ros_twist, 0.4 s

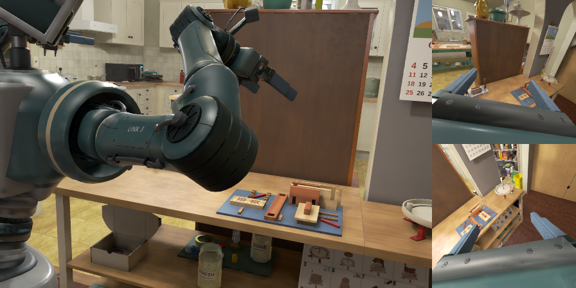R 325 -408 1271, 80 -34 -50, -40 -91 -2, 110. L 362 279 1369, 96 -26 -7, -27 -95 -14, 110. Base. Camera -343 -765 1324, 79 57 -22, 60 -80 5

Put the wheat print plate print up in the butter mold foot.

right_twist: {linear: {x: 0.000, y: 0.000, z: 0.000}, angular: {x: 0.00, y: 0.00, z: 0.00}}
right_gripper: {position: 0.110}
left_twist: {linear: {x: 0.000, y: 0.000, z: 0.000}, angular: {x: 0.00, y: 0.00, z: 0.00}}
left_gripper: {position: 0.110}
cmd_vel: {linear: {x: 0.050, y: 0.088}, angular: {z: -0.507}}
